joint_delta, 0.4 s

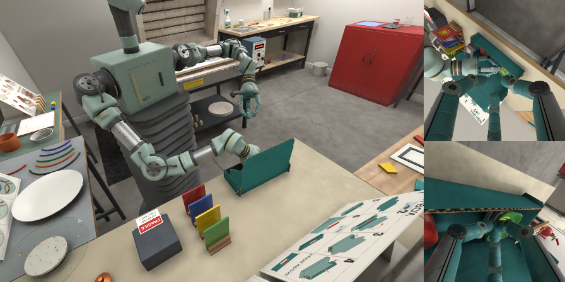R joints 49 2 -56 79 66 -79 20, 573 148 903, 31 55 -77, 40 66 63, 0, tips 0 -10 145, 6 3 146, -4 3 146. L joints 39 83 -46 129 106 -47 -5, 422 264 1046, 43 -61 -67, -39 55 -74, 26, tips 0 21 147, 18 -10 147, -18 -10 147. Torso joints 434. Base. Camera 838 -437 1549, -54 57 -63, 76 65 -7

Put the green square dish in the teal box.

R490498498483487524480533t500525484i470482471m531481470 L500499500499501500499499i500500500m500500500 B500500500
